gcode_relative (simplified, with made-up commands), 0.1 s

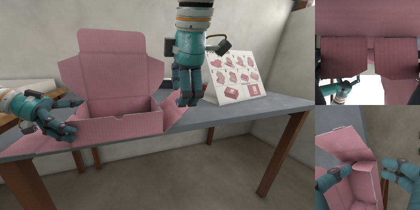R 449 -160 119, 33 -7 -94, -93 14 -34, 51, tips 0 -36 134, 12 32 131, -12 32 131. L 543 101 47, 1 -92 -40, 100 -1 5, 126, tips 0 95 130, 12 -86 138, -12 -86 138. Base. Camera 189 -26 203, 90 -26 -36, -28 -96 0

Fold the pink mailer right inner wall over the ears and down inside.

T1 G91 G1 X1.6 Y-13.6 Z-0.1 A-0.5 B-2.6 C-1.0 S48.6
T1 M100 (thumb) 0.0 1.1 -1.2
